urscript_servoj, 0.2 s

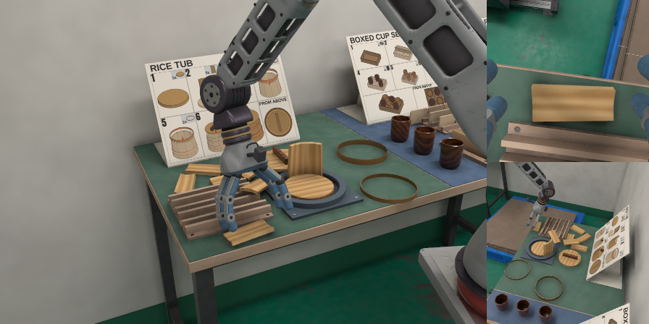R joints 36 35 106 10 60 -72, 690 -237 67, -19 33 -92, 87 49 0, 114, tips 18 -65 147, 18 65 146, -18 65 146, -18 -65 146. Torso joints 360. Camera 723 543 562, -1 -90 -44, -100 4 -5
servoj([0.6320, 0.6069, 1.8526, 0.1816, 1.0493, -1.2612])
rq_move(24)
set_thumb([0.018, -0.065, 0.147])
set_index([0.018, 0.065, 0.146])
set_middle([-0.018, 0.065, 0.146])
set_ring([-0.018, -0.065, 0.146])
set_torso([0.360])

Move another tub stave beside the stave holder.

servoj([0.6248, 0.6271, 1.8535, 0.2041, 1.0346, -1.2551])
rq_move(25)
set_thumb([0.018, -0.065, 0.146])
